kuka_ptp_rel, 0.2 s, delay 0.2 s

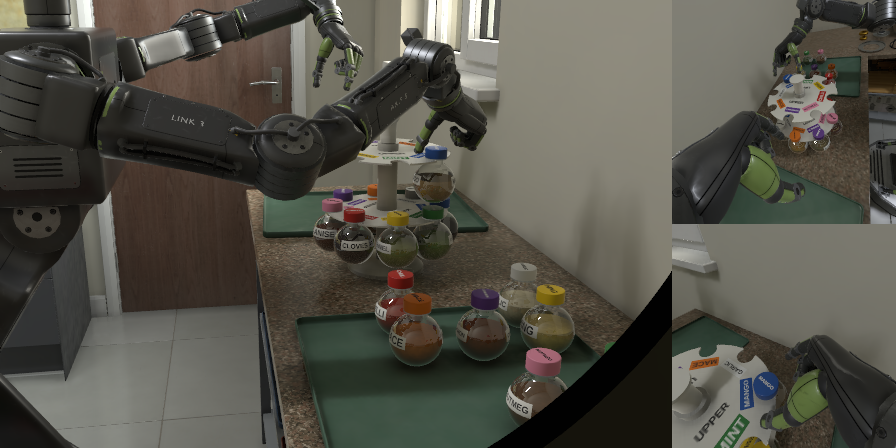R joints 73 8 -46 59 60 -66 37, 661 40 261, -10 55 -83, 98 18 0, 60, tips 15 -4 124, 15 98 126, 7 44 74, -10 40 66, -21 39 60. L joints 104 57 -85 54 127 -95 -39, 513 380 339, -26 -22 -94, -64 77 0, 48, tips 15 -4 124, 15 -89 126, 7 -43 74, -10 -40 66, -22 -39 59. Torso joints 449. Base. Camera 264 -1141 489, 16 94 -29, 99 -17 0

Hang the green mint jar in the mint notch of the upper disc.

R: PTP_REL {A1 -3.04, A2 5.15, A3 1.19, A4 4.67, A5 -2.74, A6 0.53, A7 4.27}
R: GRIP(60.0)
L: PTP_REL {A1 -0.04, A2 0.01, A3 0.00, A4 -0.15, A5 0.02, A6 -0.06, A7 -0.14}
